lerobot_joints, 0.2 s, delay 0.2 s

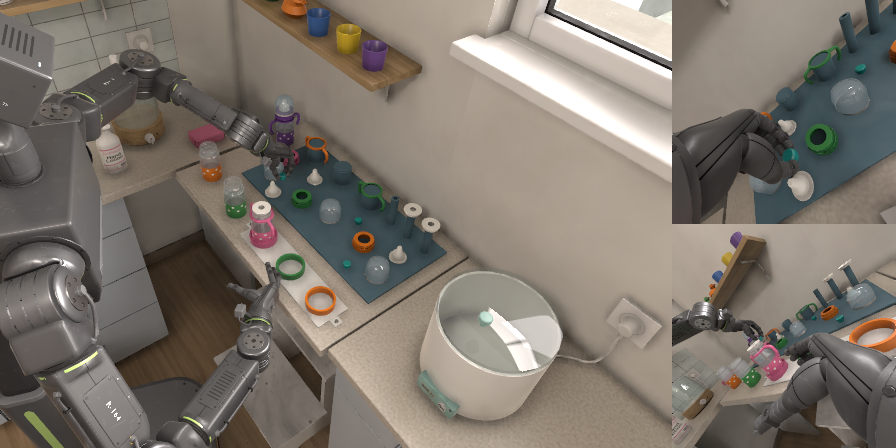R joints 14 39 -49 104 125 -26 -7, 392 9 91, -34 93 -14, 94 34 0, 81, tips 13 -10 103, 18 89 104, 3 90 105, -11 90 102, -24 88 86. L joints 77 64 -95 108 41 -65 81, 540 323 107, 0 1 -100, -92 -39 -1, 14, tips 13 -26 104, 20 -52 105, 5 -52 105, -8 -34 49, -18 -33 45. Torso joints 822. Base. Camera 315 -732 1028, 24 65 -72, 95 -30 5
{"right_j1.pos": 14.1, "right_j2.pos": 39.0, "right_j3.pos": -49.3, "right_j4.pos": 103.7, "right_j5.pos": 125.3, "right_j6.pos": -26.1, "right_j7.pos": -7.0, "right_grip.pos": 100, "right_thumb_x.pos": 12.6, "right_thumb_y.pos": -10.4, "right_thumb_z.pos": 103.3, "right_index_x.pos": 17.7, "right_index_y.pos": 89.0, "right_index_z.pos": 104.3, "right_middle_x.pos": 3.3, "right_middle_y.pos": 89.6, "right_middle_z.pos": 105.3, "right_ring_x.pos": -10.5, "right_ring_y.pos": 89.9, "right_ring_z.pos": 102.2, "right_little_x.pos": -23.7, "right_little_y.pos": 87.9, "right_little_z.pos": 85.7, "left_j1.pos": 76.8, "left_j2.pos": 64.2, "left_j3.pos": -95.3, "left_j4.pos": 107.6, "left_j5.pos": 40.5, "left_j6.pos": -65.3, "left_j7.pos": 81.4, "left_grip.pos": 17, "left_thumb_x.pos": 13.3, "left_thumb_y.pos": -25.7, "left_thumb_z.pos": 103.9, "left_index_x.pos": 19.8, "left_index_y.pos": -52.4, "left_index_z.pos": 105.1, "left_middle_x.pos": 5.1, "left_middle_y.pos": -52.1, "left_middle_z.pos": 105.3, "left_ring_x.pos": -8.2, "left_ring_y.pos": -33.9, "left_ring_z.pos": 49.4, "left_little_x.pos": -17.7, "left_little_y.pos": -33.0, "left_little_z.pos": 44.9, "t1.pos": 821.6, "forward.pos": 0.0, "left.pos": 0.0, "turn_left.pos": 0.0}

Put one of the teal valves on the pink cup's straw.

{"right_j1.pos": 14.0, "right_j2.pos": 39.0, "right_j3.pos": -49.3, "right_j4.pos": 103.6, "right_j5.pos": 125.4, "right_j6.pos": -26.2, "right_j7.pos": -7.2, "right_grip.pos": 100, "right_thumb_x.pos": 12.5, "right_thumb_y.pos": -10.3, "right_thumb_z.pos": 103.3, "right_index_x.pos": 17.8, "right_index_y.pos": 89.0, "right_index_z.pos": 104.3, "right_middle_x.pos": 3.3, "right_middle_y.pos": 89.6, "right_middle_z.pos": 105.3, "right_ring_x.pos": -10.6, "right_ring_y.pos": 89.9, "right_ring_z.pos": 102.2, "right_little_x.pos": -23.7, "right_little_y.pos": 87.8, "right_little_z.pos": 85.8, "left_j1.pos": 79.4, "left_j2.pos": 62.4, "left_j3.pos": -93.8, "left_j4.pos": 126.8, "left_j5.pos": 40.9, "left_j6.pos": -77.6, "left_j7.pos": 85.8, "left_grip.pos": 0, "left_thumb_x.pos": 13.8, "left_thumb_y.pos": -32.9, "left_thumb_z.pos": 102.0, "left_index_x.pos": 19.7, "left_index_y.pos": -49.1, "left_index_z.pos": 104.1, "left_middle_x.pos": 4.9, "left_middle_y.pos": -48.0, "left_middle_z.pos": 103.9, "left_ring_x.pos": -8.3, "left_ring_y.pos": -34.9, "left_ring_z.pos": 47.6, "left_little_x.pos": -17.7, "left_little_y.pos": -34.0, "left_little_z.pos": 43.1, "t1.pos": 822.4, "forward.pos": 0.0, "left.pos": -0.1, "turn_left.pos": 0.0}
